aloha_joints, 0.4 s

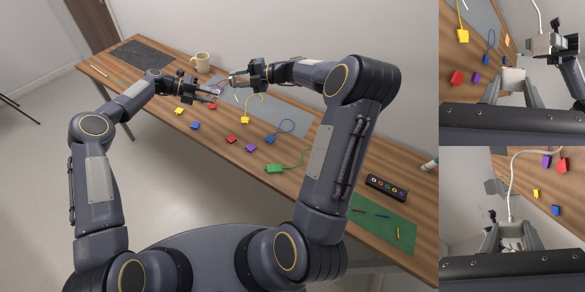R joints 6 42 -12 72 65 63 -15, 658 -170 250, 44 82 -38, -28 -27 -92, 38. L joints 5 75 37 42 20 75 -14, 620 -83 209, -21 -94 -27, -17 -24 96, 38. Torso joints 527. Camera 46 -12 710, 56 -9 -82, -16 -99 0
[0.082, 1.306, 0.639, 0.729, 0.345, 1.306, -0.248, 0.34, 0.101, 0.739, -0.216, 1.260, 1.139, 1.107, -0.261, 0.34, 0.527]

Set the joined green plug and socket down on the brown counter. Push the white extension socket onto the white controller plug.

[0.137, 1.363, 0.744, 0.735, 0.491, 1.288, -0.211, 0.24, 0.205, 0.904, -0.055, 1.147, 1.305, 1.215, -0.493, 0.24, 0.527]
